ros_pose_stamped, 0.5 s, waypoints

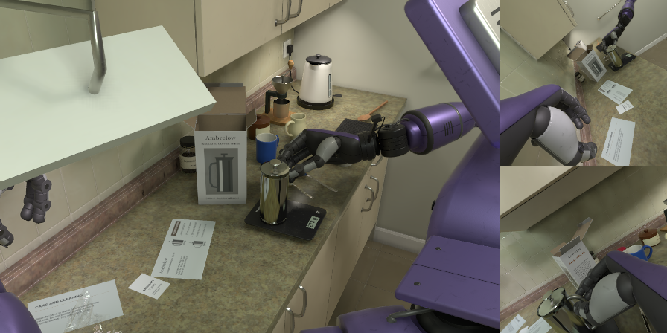R 667 -231 151, 30 88 -38, 95 -31 5, 14, tips 26 63 217, 35 100 220, 7 106 218, -22 101 212, -48 102 191. L 849 487 302, 4 -4 -100, -32 95 -5, 50, tips 26 -44 218, 41 -120 220, 11 -121 219, -17 -70 116, -37 -68 104. Camera 32 824 875, 51 -70 -50, -81 -59 1
right_pose: {position: {x: 0.6673, y: -0.2306, z: 0.1515}, orientation: {x: -0.662, y: -0.499, z: -0.463, w: 0.313}}
right_gripper: {position: 0.0141}
right_thumb: {thumb_x: 0.0256, thumb_y: 0.0626, thumb_z: 0.2171}
right_index: {index_x: 0.0355, index_y: 0.0996, index_z: 0.2199}
right_middle: {middle_x: 0.0065, middle_y: 0.1062, middle_z: 0.2179}
right_ring: {ring_x: -0.0219, ring_y: 0.1010, ring_z: 0.2119}
right_little: {little_x: -0.0481, little_y: 0.1021, little_z: 0.1909}
left_pose: {position: {x: 0.8493, y: 0.4873, z: 0.3018}, orientation: {x: -0.164, y: 0.986, z: -0.022, w: 0.019}}
left_gripper: {position: 0.0504}
left_thumb: {thumb_x: 0.0262, thumb_y: -0.0436, thumb_z: 0.2178}
left_index: {index_x: 0.0414, index_y: -0.1199, index_z: 0.2198}
left_middle: {middle_x: 0.0111, middle_y: -0.1205, middle_z: 0.2194}
left_ring: {ring_x: -0.0174, ring_y: -0.0702, ring_z: 0.1157}
left_little: {little_x: -0.0372, little_y: -0.0681, little_z: 0.1044}

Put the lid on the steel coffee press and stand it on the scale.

right_pose: {position: {x: 0.6654, y: -0.2343, z: 0.1530}, orientation: {x: -0.662, y: -0.499, z: -0.463, w: 0.313}}
right_gripper: {position: 0.0316}
right_thumb: {thumb_x: 0.0267, thumb_y: 0.0530, thumb_z: 0.2182}
right_index: {index_x: 0.0365, index_y: 0.1107, index_z: 0.2189}
right_middle: {middle_x: 0.0065, middle_y: 0.1112, middle_z: 0.2189}
right_ring: {ring_x: -0.0219, ring_y: 0.1117, ring_z: 0.2128}
right_little: {little_x: -0.0481, little_y: 0.1141, little_z: 0.1909}
left_pose: {position: {x: 0.8496, y: 0.4877, z: 0.3017}, orientation: {x: -0.164, y: 0.986, z: -0.022, w: 0.019}}
left_gripper: {position: 0.0505}
left_thumb: {thumb_x: 0.0264, thumb_y: -0.0437, thumb_z: 0.2178}
left_index: {index_x: 0.0411, index_y: -0.1199, index_z: 0.2201}
left_middle: {middle_x: 0.0113, middle_y: -0.1208, middle_z: 0.2195}
left_ring: {ring_x: -0.0175, ring_y: -0.0701, ring_z: 0.1158}
left_little: {little_x: -0.0369, little_y: -0.0690, little_z: 0.1036}
